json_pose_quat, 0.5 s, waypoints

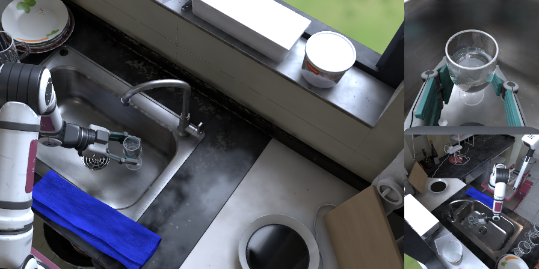R 838 70 104, 52 -67 -53, -79 -61 0, 52. Camera 361 -397 1438, 43 22 -88, 57 -82 7
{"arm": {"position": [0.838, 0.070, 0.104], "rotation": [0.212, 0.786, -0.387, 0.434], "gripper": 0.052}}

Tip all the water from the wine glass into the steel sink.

{"arm": {"position": [0.838, 0.070, 0.110], "rotation": [0.213, 0.785, -0.387, 0.434], "gripper": 0.040}}
